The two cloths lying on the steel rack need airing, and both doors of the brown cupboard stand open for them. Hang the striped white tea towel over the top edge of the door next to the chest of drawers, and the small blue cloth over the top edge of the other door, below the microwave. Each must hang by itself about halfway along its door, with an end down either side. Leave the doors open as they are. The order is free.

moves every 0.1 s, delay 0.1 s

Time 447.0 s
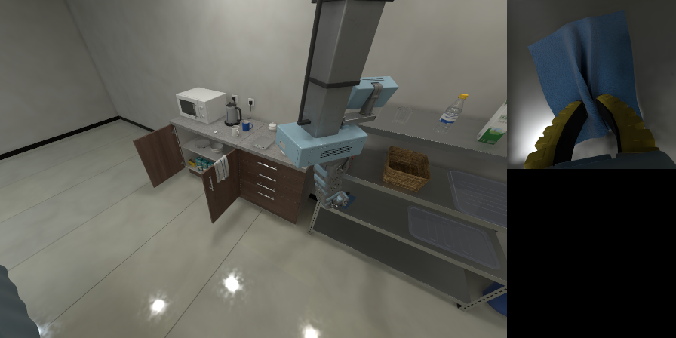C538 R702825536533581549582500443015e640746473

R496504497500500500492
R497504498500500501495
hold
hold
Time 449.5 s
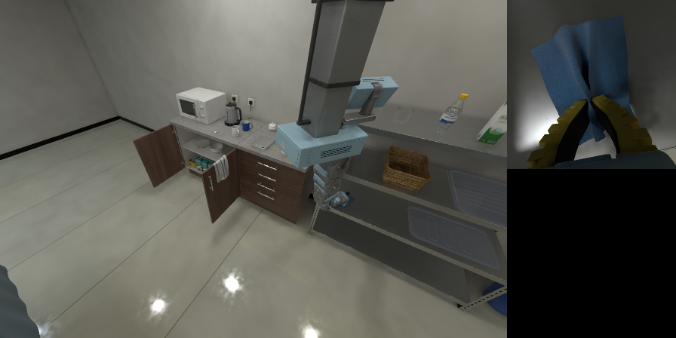C538 R699820532533581548582500443001e632747470

R484468482500499500500e466494498
R478471477500498500500e464494495
R472477473500497501500
R468484471499496501500
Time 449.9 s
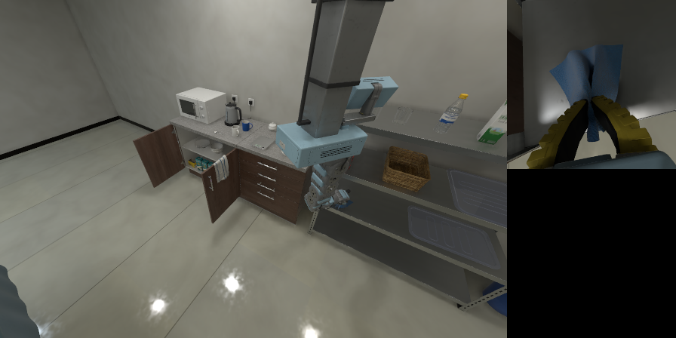C538 R691807523532581549583500445001e617745467

R466487470498496501500
R466487471498497501500
R465488471499497502500e469498478
R466488472499496502500e471498476
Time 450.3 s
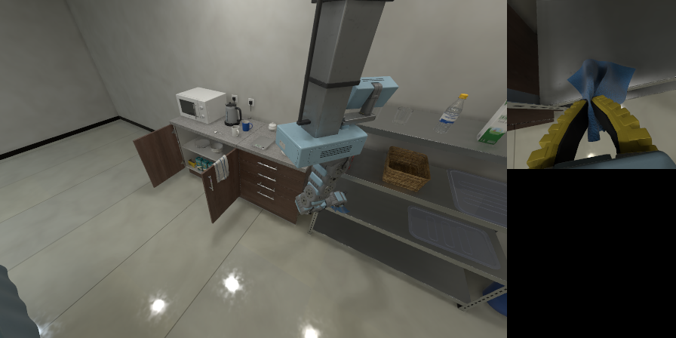C538 R676800510529582549586500449001e601744458

R469489473498496501500e474496479
R475490478498497501500e478495484
R485495488e489498491
R495500497
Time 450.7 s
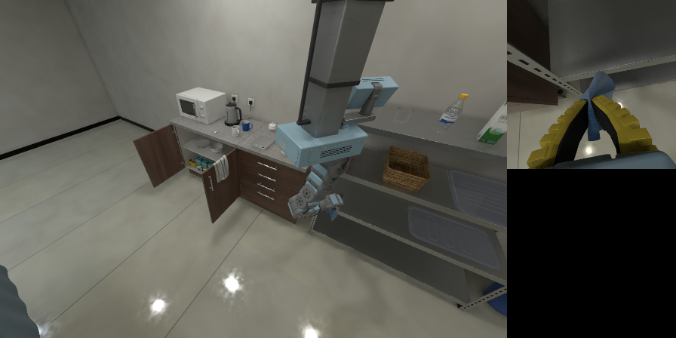C538 R664795499526584548588500453001e592742451

hold
hold
hold
hold
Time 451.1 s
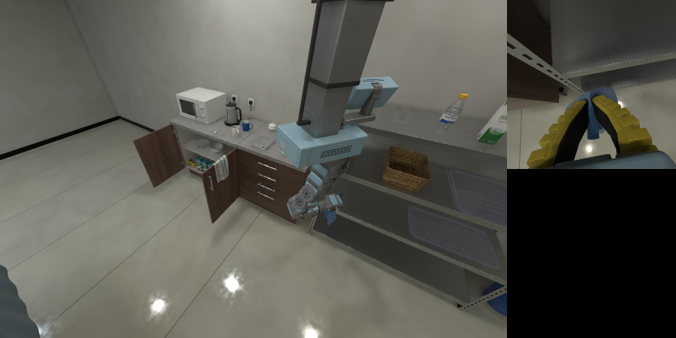C538 R663795499525584548588500453001e592743451

hold
hold
R480500495500494500500
R460501489499489500500
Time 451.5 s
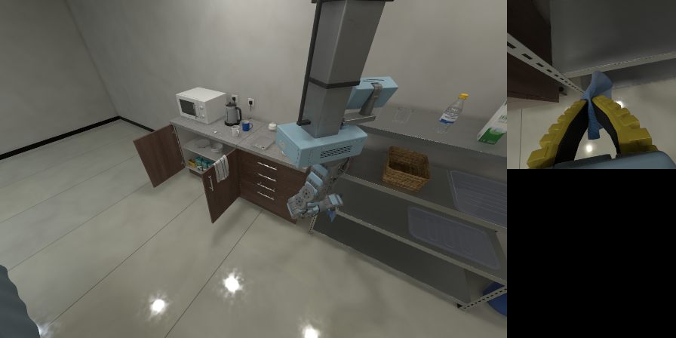C538 R662795499525584548589500454001e590742449

R448502486499486501500e471497473
R448502489499484501500e472497470
R446501494499483501500e474496471
R444500499499481501500e478495472
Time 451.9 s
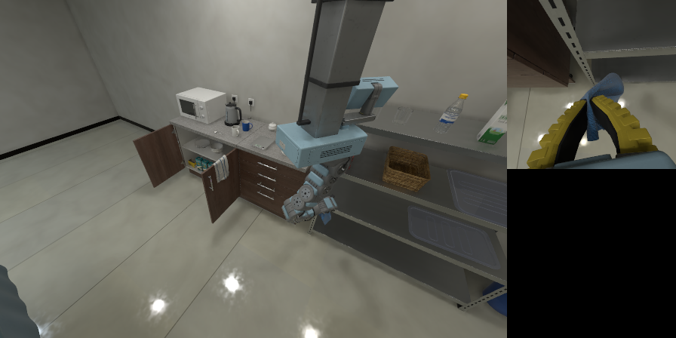C538 R643795494515585551596500471001e580741440

R448499506499480500500e487496475
R452499513500480500500e496498478
R452498517500480501500
R452497518500480501500
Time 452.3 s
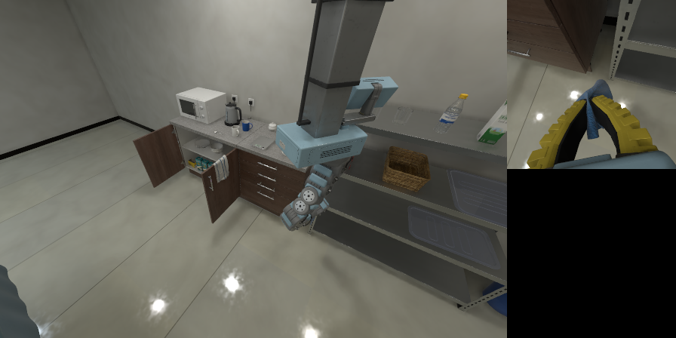C538 R618795497499586552600499503001e574739427

R453497520501480501500
R453496520501481501500e513503496
R452493521501482501500e517504499
R452490522501482501500e515503507
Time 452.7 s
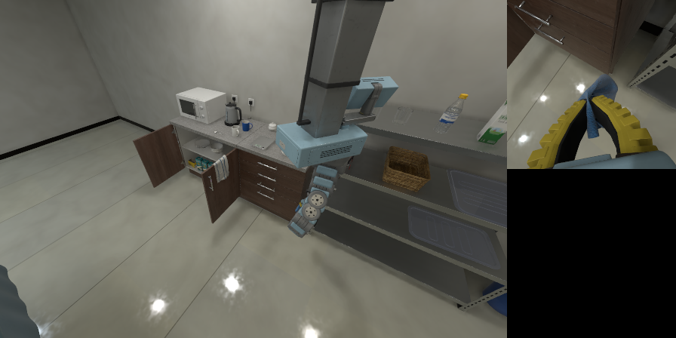C538 R597793505484586549595499531001e579740424

R452487524501484501500e510501515
R452485525501486502500e504500520
R452483525501487502500e500500525
R452482526502487502500e497499528
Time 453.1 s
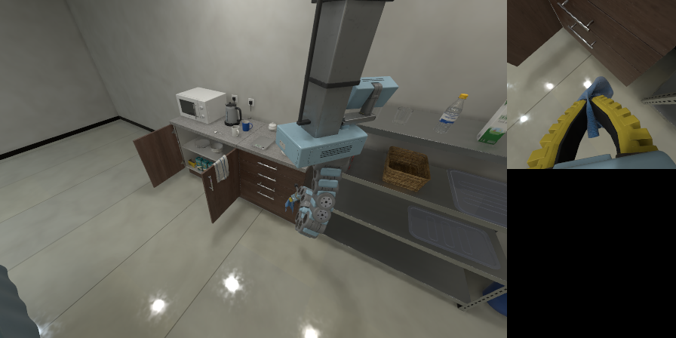C538 R576787516473585545586500552001e582740433

R453482524502487502500e494498530
R453481524501487502500e491497533
R453480525501488502500e488496534
R453478525502489502500e486494535
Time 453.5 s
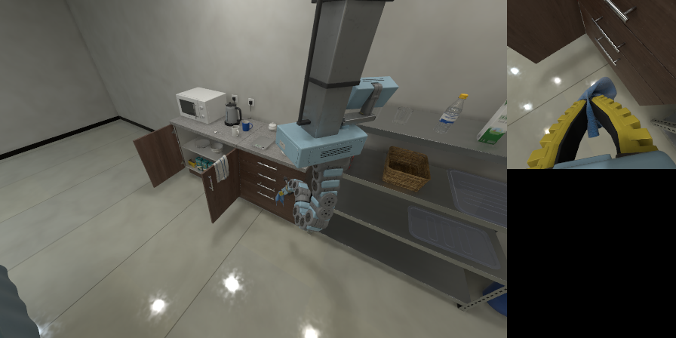C538 R556779527464584540574500567001e578739447

R454475523501490502500e484491534
R456472522501491502500
R457471521501493502500
R457469519501494502500
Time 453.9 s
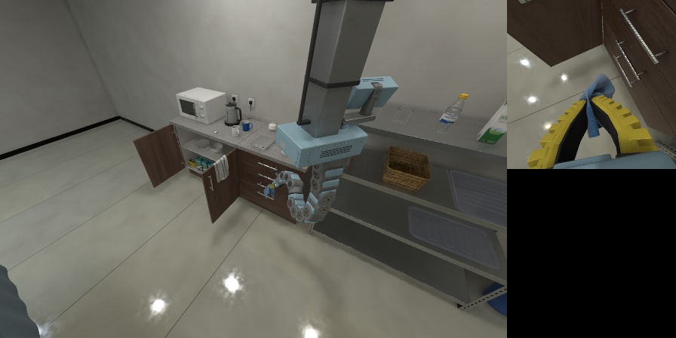C538 R538770536458583537565500576001e572736458

R458467518501494502500
R459466520502494502500
R459467519502495502500e478482531
R459467518501495502500
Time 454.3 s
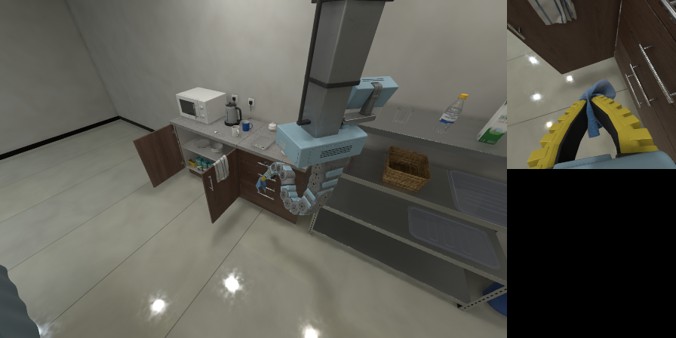C538 R517754545452581534558500582001e559727475

R460467518501495502500
R460468518501495502500
R460465518501495502500
R462464518501495502500
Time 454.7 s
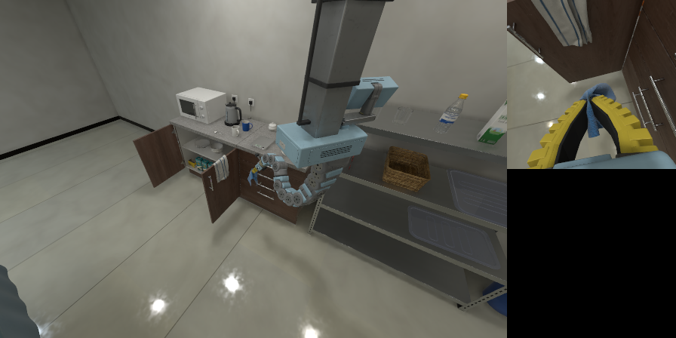C538 R502742552449580532552500585001e550719485

R465462518501496502500
R468459518502497502500
R470457518502498503500e484469526
R471455518501499503500e485466526
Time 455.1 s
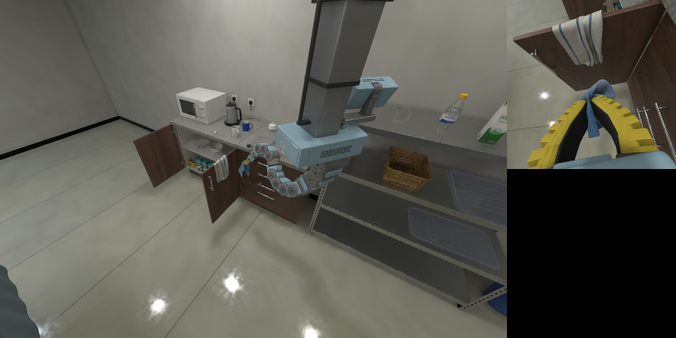C538 R484723561445578529547500589001e538702500

R472454518501498502500e486463525
R473454517502498503500
R474455517
R475455517501499502500
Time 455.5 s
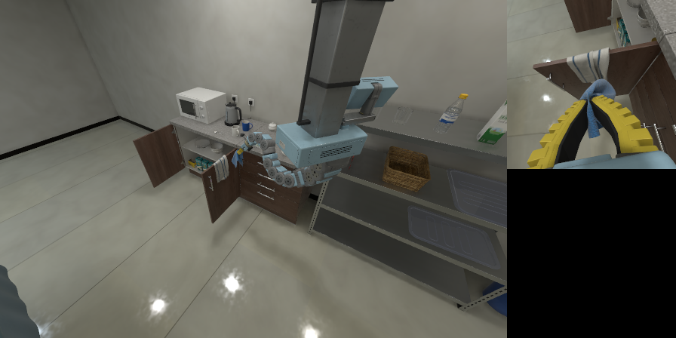C538 R473706568442576529545500590001e533689508

R477461515501498502500
R482468513501499502500
R489480507
hold
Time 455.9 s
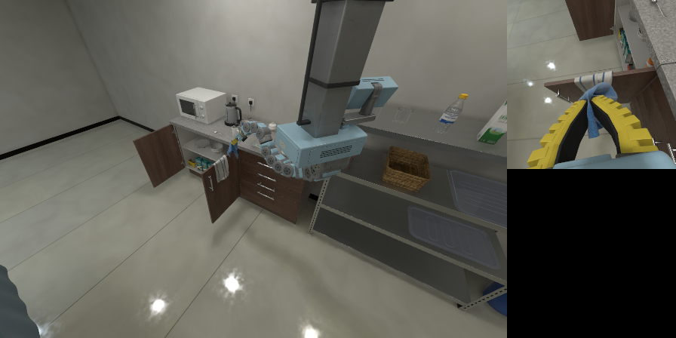C538 R462688575440575529543500590001e529670518

hold
hold
R500499501
B500502500
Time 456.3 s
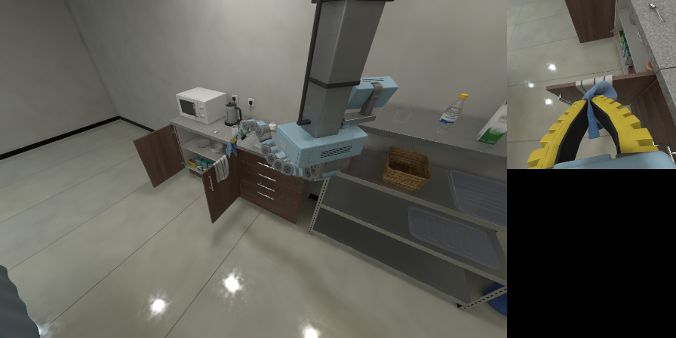C538 R461687575440575529543500590001e529670518

B498504500
B494506500
B492510500
R500500501 B490514500
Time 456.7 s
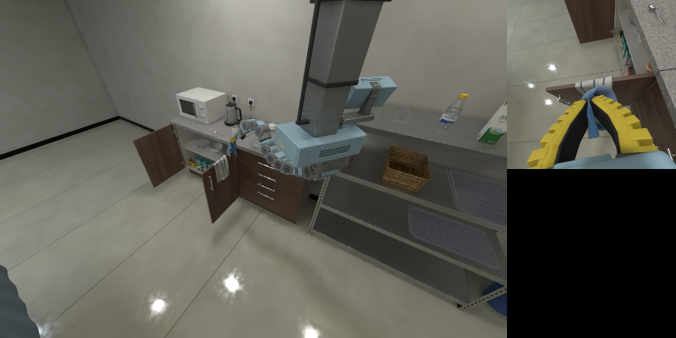C538 R460687576440574529543500590001e528670519

B487516501
B485519501
B483523500
B480526500
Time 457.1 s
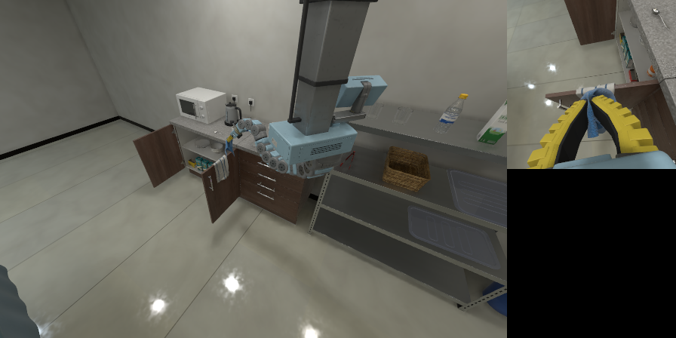C538 R451687582440574529543500590001e518670526

B478528501
B476531501
B474534500
B472536500
